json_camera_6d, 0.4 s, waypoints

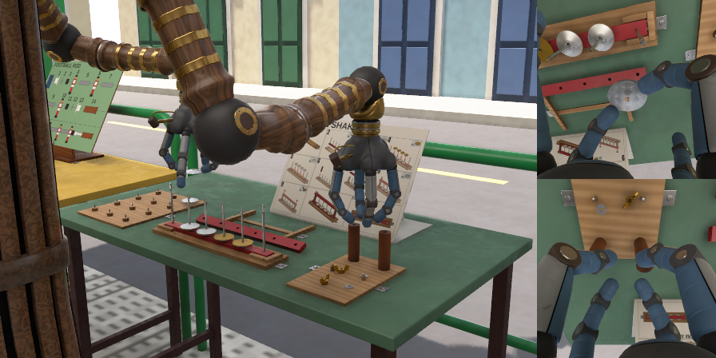R 210 79 1349, 2 97 24, -4 -24 97, 39, tips 0 -30 179, 29 0 179, 0 29 179, -29 0 179. L -195 -19 1616, 1 97 24, -99 -2 15, 40, tips 0 32 163, 121 0 174, 0 -28 163, -121 0 174. Base. Camera 520, -2 -97 -24
{"right": {"position": [0.210, 0.079, 1.349], "rotation": [-0.999, 0.030, -0.037, -0.043, -0.240, 0.970], "gripper": 0.039, "thumb": [0.000, -0.030, 0.179], "index": [0.029, 0.000, 0.179], "middle": [0.000, 0.029, 0.179], "ring": [-0.029, 0.000, 0.179]}, "left": {"position": [-0.195, -0.019, 1.616], "rotation": [-0.147, 0.243, -0.959, -0.989, -0.022, 0.146], "gripper": 0.040, "thumb": [0.000, 0.032, 0.163], "index": [0.121, 0.000, 0.174], "middle": [0.000, -0.028, 0.163], "ring": [-0.121, 0.000, 0.174]}, "base": [0.000, 0.000, 0.000]}

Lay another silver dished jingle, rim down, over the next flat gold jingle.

{"right": {"position": [0.211, 0.080, 1.349], "rotation": [-0.999, 0.030, -0.037, -0.043, -0.240, 0.970], "gripper": 0.040, "thumb": [0.000, -0.030, 0.179], "index": [0.030, 0.000, 0.179], "middle": [0.000, 0.030, 0.179], "ring": [-0.030, 0.000, 0.179]}, "left": {"position": [-0.115, 0.025, 1.480], "rotation": [-0.129, 0.242, -0.962, -0.991, -0.008, 0.131], "gripper": 0.026, "thumb": [0.000, 0.030, 0.162], "index": [0.121, 0.000, 0.175], "middle": [0.000, -0.024, 0.160], "ring": [-0.121, 0.000, 0.174]}, "base": [0.000, 0.000, 0.000]}
